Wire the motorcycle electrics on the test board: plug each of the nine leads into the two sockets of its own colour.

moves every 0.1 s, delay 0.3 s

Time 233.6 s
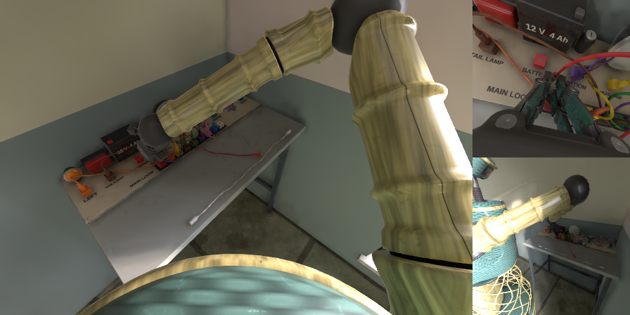C548 R425631371457581540567498574011e555527352

R515502489e511500500
R512502489e510501500
R509501492e508500499
R505501495e504499499
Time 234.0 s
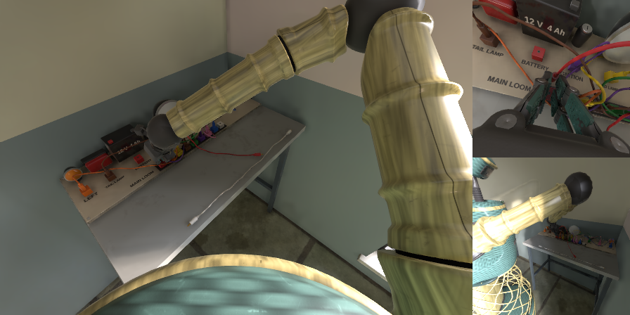C548 R430630369457581541567499574011e561526351

R502502498e502501501
R500505500e499502502
R500506500
R500504500
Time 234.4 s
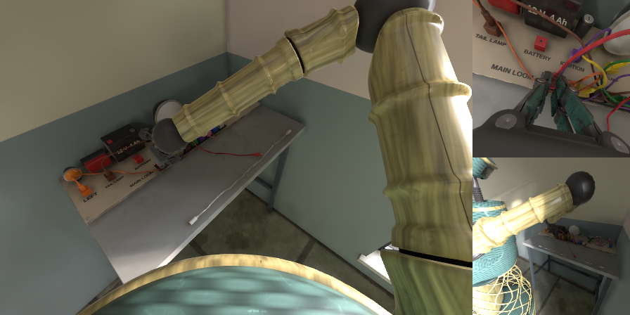C548 R435631365457581541567498574011e564526351

hold
R499501500499500499500
hold
hold
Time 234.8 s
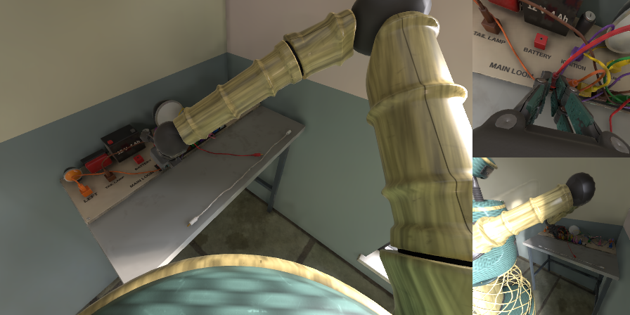C548 R435633365457581541567498574011e564527352

R500505500
R500508500499500500500
R500510500499500499500
R500509500499500498500
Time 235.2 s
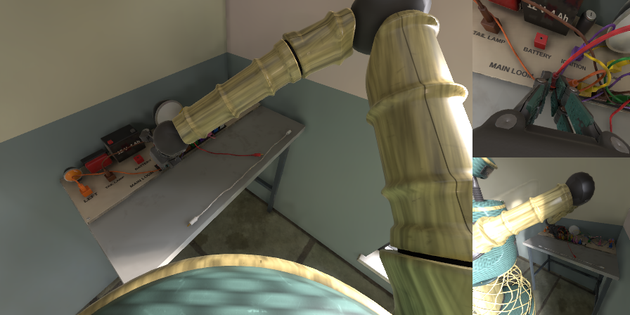C548 R435633365458581540567498574011e563527351

R500510500
hold
hold
R500505500499500499500
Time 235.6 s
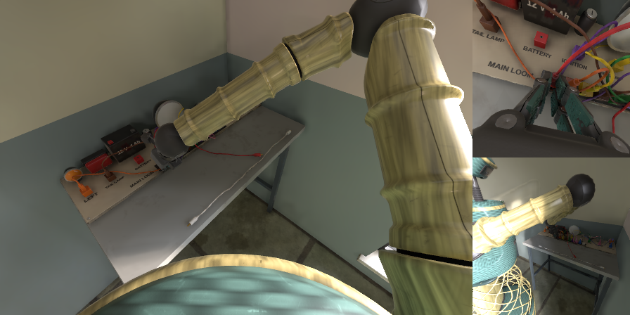C548 R435634366457581541567498574011e563528352

R500500500
R500499500500500499500
hold
R500499500500500500500
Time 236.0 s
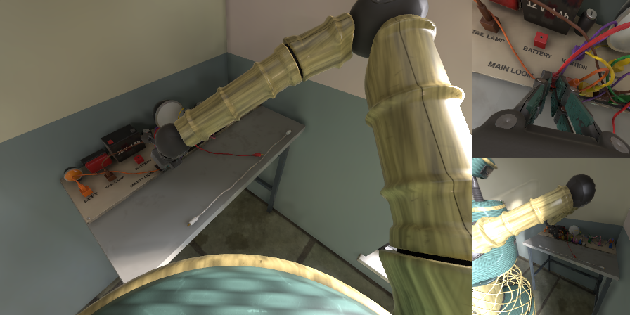C548 R435634365457581541567498574011e564528352

hold
hold
R500499500501500500512
hold
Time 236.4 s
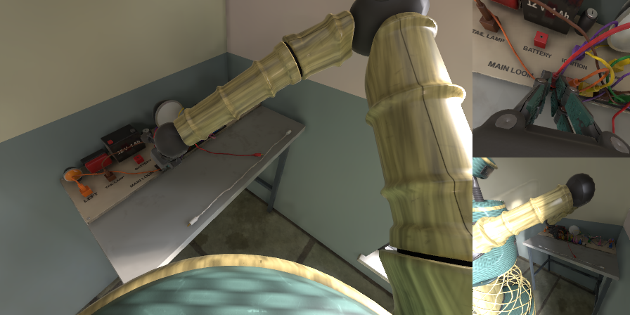C548 R435634365458581540567499574011e563527352

hold
hold
R500499499
R504493496499500501500
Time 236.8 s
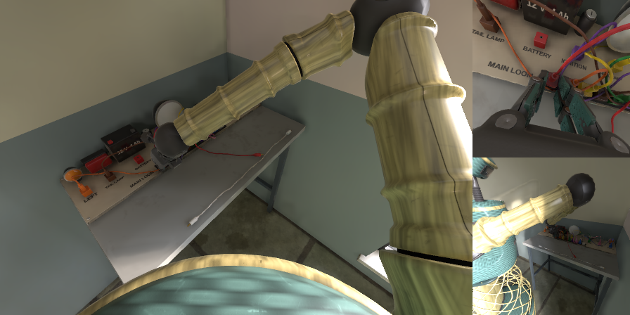C548 R435634365458581541567498574023e563527352

R508484492
R514472487498499499500
R519464483496498496500e520466480
R522458480495496493500e521462475
R523454480494495490500e521462473
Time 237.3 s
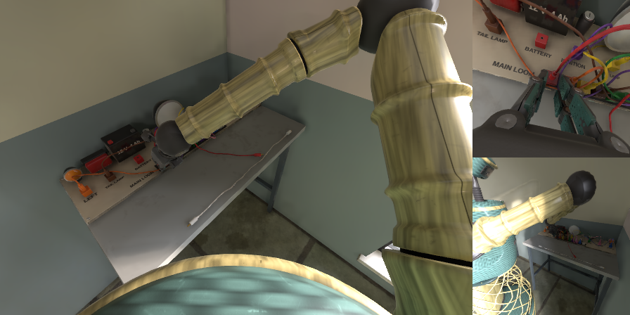C548 R436632364457581540567499574023e566525350

R523453480494494489500e521469475
R522455481493494488500e522478479
R524462486493494487500e519487485
R526472493493493486531e516495492
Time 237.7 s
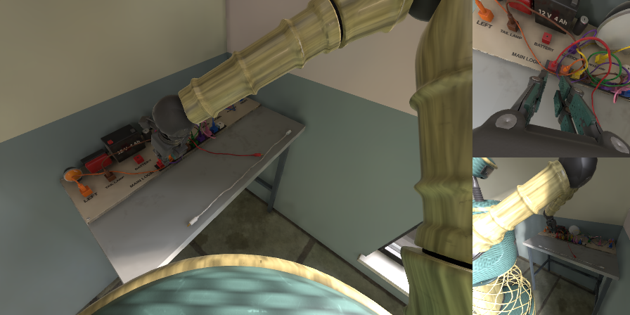C548 R446613355463587533563498578023e575509340

R528488503492492485500e512503500
R530503512492492484500e506510506
R532511517492493483500e501512508
R532514518492493483500e497510508
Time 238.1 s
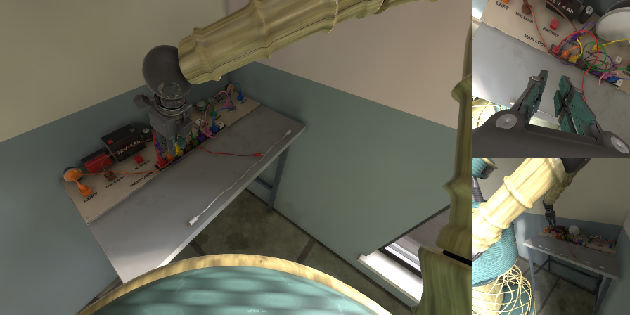C548 R457596349477595521555494584028e584502333

R531514519493492483500e493509509
R531514520493492482500e490508509
R531515520494493482500e488507508
R531516519495493482500e486506507
